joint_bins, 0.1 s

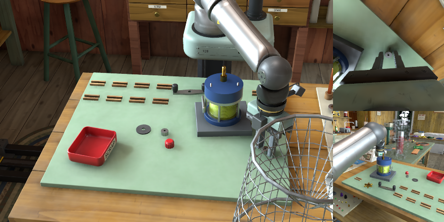R joints 4 66 48 53 -45 76 -101, 711 174 31, 0 0 -100, 71 70 0, 29. Torso joints 436. Base. Camera 1685 81 855, -79 -13 -59, -14 99 -3

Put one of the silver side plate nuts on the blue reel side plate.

128 128 128 128 128 128 128 68 128 128 128 128
